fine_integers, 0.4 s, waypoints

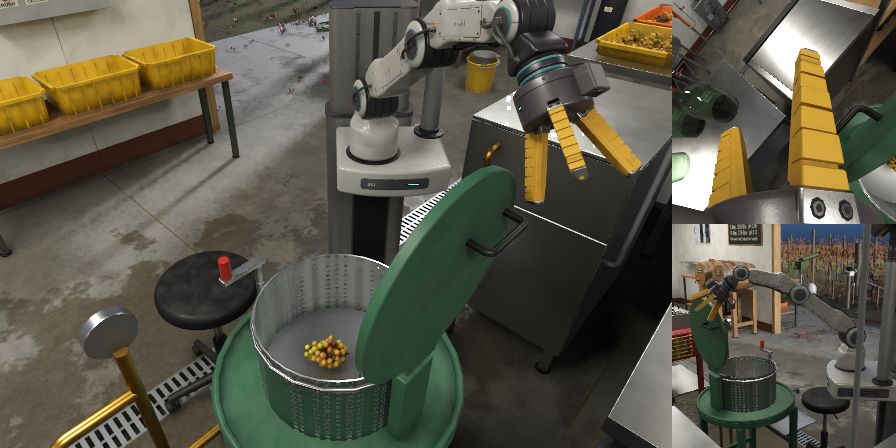R 735 205 1279, 73 22 -64, 17 -98 -14, 101. Camera 1230 -108 1598, -80 0 -60, 1 100 -1
73477,20494,127943,-26759,-1419,-12125,10080

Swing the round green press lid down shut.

73549,19151,125723,-27309,-1556,-11611,10080
